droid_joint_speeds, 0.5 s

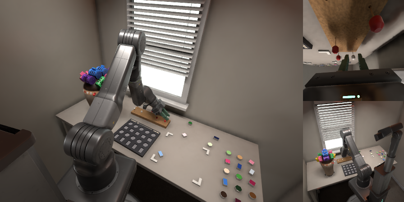R joints 3 60 97 -73 50 -29, 556 -205 48, 0 -73 -68, 100 -1 0, 28. Torso joints 433. Base. Camera -204 -259 672, 81 18 -56, 26 -96 6

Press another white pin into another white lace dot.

[0.00, 0.00, 0.00, 0.00, 0.00, 0.00, 1.00, 0.000, 0.000, 0.000, 0.000]
